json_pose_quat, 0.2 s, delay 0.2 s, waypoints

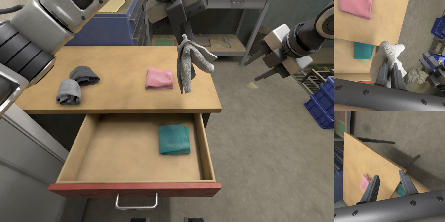R 511 -268 972, 50 17 -85, -66 -55 -50, 46. L 497 -53 1053, 12 -38 -92, 1 -92 39, 10. Base. Head 0 49. Camera 118 0 1229, 66 0 -75, 0 -100 0
{"right": {"position": [0.511, -0.268, 0.972], "rotation": [0.195, -0.860, 0.430, -0.196], "gripper": 0.046}, "left": {"position": [0.497, -0.053, 1.053], "rotation": [0.197, 0.979, 0.016, 0.058], "gripper": 0.010}, "base": [0.000, 0.000, 0.000], "head": [-0.001, 0.851]}

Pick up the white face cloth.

{"right": {"position": [0.512, -0.264, 0.978], "rotation": [0.217, -0.820, 0.489, -0.205]}, "left": {"position": [0.503, -0.049, 1.071], "rotation": [0.183, 0.981, 0.018, 0.054], "gripper": 0.006}, "head": [-0.003, 0.853]}
